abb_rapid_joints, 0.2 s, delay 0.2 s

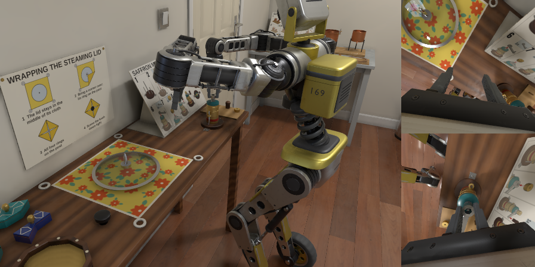R joints 87 12 -85 97 87 -94 -49, 393 20 143, 1 0 -100, 73 69 1, 25. L joints 122 67 -113 128 -87 88 92, 367 272 196, 15 10 -98, 54 -84 0, 66. Torso joints 372. Base. Camera -379 1035 645, 56 -68 -48, -77 -64 1
T_ROB_R: MoveAbsJ [86.7,11.8,-85.2,96.7,86.8,-94.5,-48.8], vmax, fine, tool0;
T_ROB_R: g_MoveTo 24.6;
T_ROB_L: MoveAbsJ [121.7,66.6,-113.5,128.1,-86.9,87.6,91.6], vmax, fine, tool0;
T_ROB_L: g_MoveTo 65.8;
Set_torso [372.4];
Set_base [0.0,0.0,0.0];

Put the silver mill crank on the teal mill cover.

T_ROB_R: MoveAbsJ [85.5,11.8,-86.2,96.8,85.4,-93.4,-48.7], vmax, fine, tool0;
T_ROB_R: g_MoveTo 0.0;
Set_base [0.1,0.0,0.0];
